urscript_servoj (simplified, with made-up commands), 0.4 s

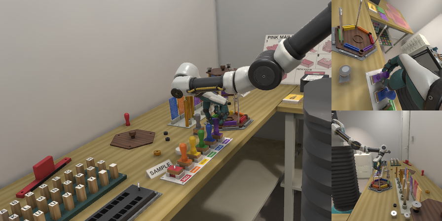R joints 41 12 41 -17 -110 135, 457 -428 84, 0 0 -100, -84 -55 0, 14, tips 16 30 124, 25 59 125, 6 60 125, -10 43 56, -22 42 51. Torso joints 451. Base. Camera 146 743 546, 38 -87 -32, -92 -37 -10
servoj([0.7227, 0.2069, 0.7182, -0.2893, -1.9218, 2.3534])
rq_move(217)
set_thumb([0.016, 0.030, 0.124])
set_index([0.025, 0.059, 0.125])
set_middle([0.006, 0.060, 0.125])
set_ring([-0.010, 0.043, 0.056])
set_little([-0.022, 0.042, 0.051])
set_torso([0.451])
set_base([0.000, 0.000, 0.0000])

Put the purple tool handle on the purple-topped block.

servoj([0.7839, 0.2175, 0.6142, -0.2346, -1.9274, 2.4695])
rq_move(254)
set_thumb([0.020, 0.054, 0.115])
set_index([0.022, 0.046, 0.119])
set_middle([0.006, 0.049, 0.120])
set_little([-0.021, 0.042, 0.050])
